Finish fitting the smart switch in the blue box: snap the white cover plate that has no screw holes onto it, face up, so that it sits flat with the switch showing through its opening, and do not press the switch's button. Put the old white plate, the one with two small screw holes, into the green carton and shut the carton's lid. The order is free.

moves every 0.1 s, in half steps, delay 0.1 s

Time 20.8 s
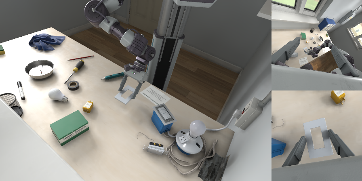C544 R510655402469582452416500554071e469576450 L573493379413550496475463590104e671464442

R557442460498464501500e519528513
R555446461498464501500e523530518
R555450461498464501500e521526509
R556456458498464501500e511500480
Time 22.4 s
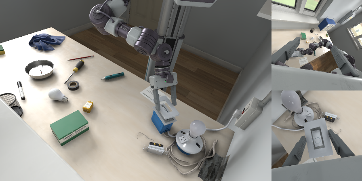C544 R553637371524581447409499458071e478576438 L573493379413550496475463590104e671464442

hold
hold
hold
R501500502
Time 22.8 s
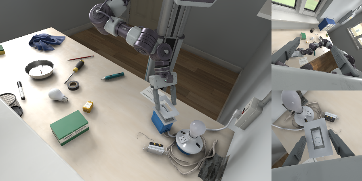C544 R553637371524581447409499458071e478576438 L573493379413550496475464590104e671464442

hold
hold
hold
R505520504
R508540501
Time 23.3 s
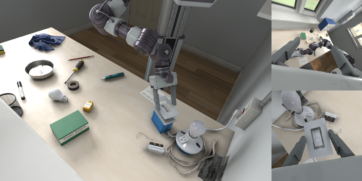C544 R553637371524581447409499458071e478576438 L573493379413550496475464590104e671464442

R511546502497498500500
R508536501
R504530502
R501520502
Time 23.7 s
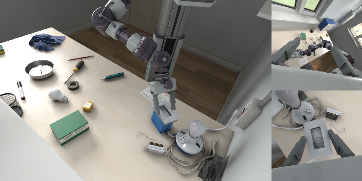C544 R554646371524581447410499457071e479580441 L573493379413550496475464590104e671464442

R501516502
R502518503
R501524502
R501530502
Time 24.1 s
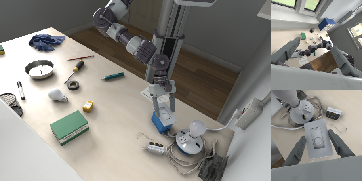C544 R555648371525580446410499457071e480581441 L573493380413550496475464590104e671464442

hold
hold
R501522502
R501514504
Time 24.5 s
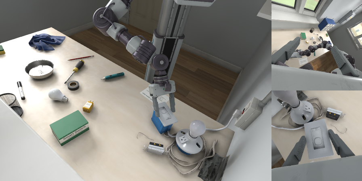C544 R555649371525579445410499457071e480581442 L573493380413550496475464590104e671464441

R499506506
R499500506
R499494506
hold
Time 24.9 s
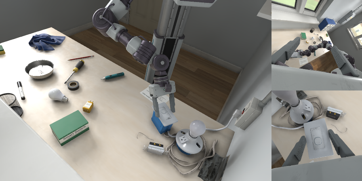C544 R555649371525580446410499457071e480581441 L573493379413550496475463590104e671464441

R501496504
hold
hold
hold
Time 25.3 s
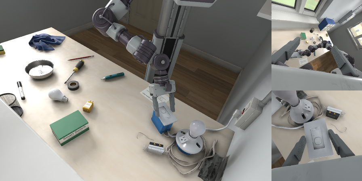C544 R554648371524581446410499457071e480581441 L573493379413550496475464590104e671464442

R501488502
R501476502
R497466502496500498500
R496466501495500496500
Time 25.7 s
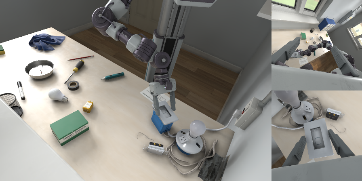C544 R554645371525580446410499457071e479580441 L573493379413550496475464590104e671464442

R496478501
R498490501
hold
hold
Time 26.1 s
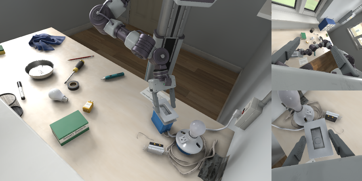C544 R553642371526579445410499457071e477578441 L573493379413550496475464590104e671464442

R506518501498502501500
R508536501
R507536503
R501524502
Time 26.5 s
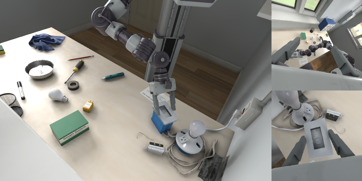C544 R554647371525579444409499458071e478580442 L573493379413550496475464590104e671464442

R501518502
R501520502
R502524499
R500528500
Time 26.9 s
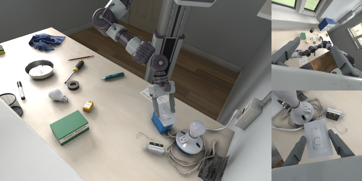C544 R555649370526578443409499458071e479581443 L573493380413550496475464590104e671464442

R500528500
hold
R500518503
R500510503
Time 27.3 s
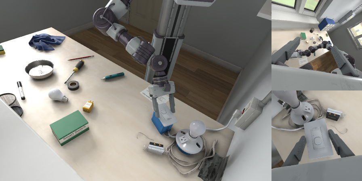C544 R555649370526577442409499458071e480582443 L573493380413550496475464590104e671464441

R499502506
R497494507
R499492506
L501496509
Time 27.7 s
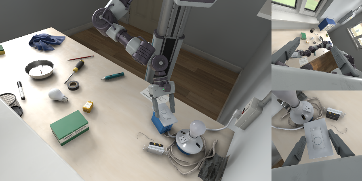C544 R554649370525579444409499458071e479581443 L573493379413550496475463590104e671464442

R501494504498500501500
hold
hold
hold
hold
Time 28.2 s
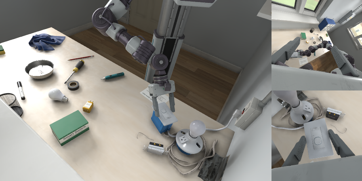C544 R554649371525579444410498457071e479581443 L573493379413550496475464590104e671464442

hold
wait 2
R501494502
R501490502
hold
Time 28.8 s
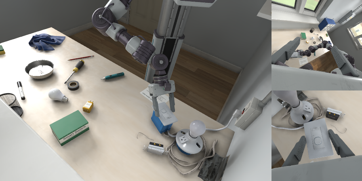C544 R554648371525579444410499457071e479581443 L573493379413550496475464590104e671464442

hold
hold
R501502502500500500500
R500506503502498499514
R501504504
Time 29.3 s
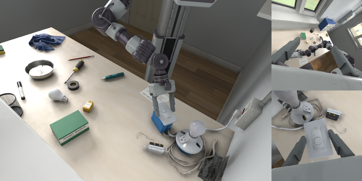C544 R554648371525579444410499457071e479581443 L573493379413550496475464590104e671464442

hold
hold
R501496502
R501476502
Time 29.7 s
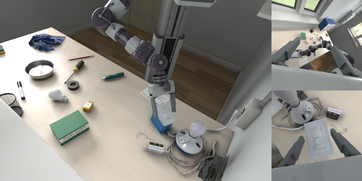C544 R554649371526579445410499457086e479581443 L573493379413550496475464590104e671464442

R499454498500500503505
R496438488
R493430480500500500516
R489424471
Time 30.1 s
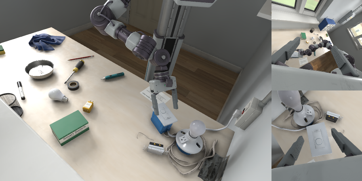C544 R554641370525579444410498456091e478578440 L573493379413550496475464590104e671464442

R488430469
R492454479
hold
hold
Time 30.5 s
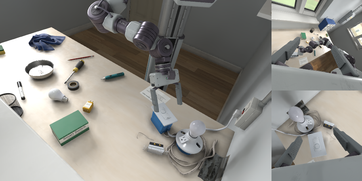C544 R552628364526579444410499457104e477571434 L573493379413550496475463590104e671464442

R501498502
hold
hold
R504498502
hold
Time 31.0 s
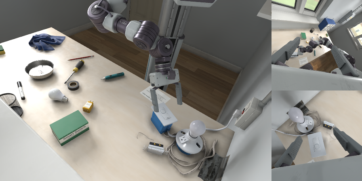C544 R552628364526579445410499457104e477571433 L573493379413550496475464590104e671464442

hold
hold
hold
hold
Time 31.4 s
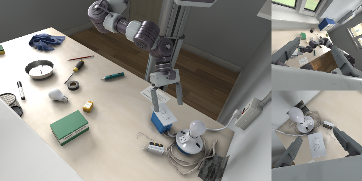C544 R552627364526579444410499457104e477571433 L573493379413550496475464590104e671464442

hold
hold
hold
hold
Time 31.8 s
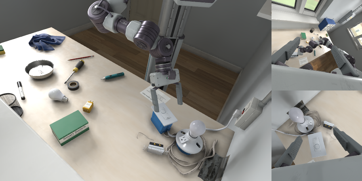C544 R552627364526579445410499457104e477571433 L573493379413550496475464590104e671464442

done
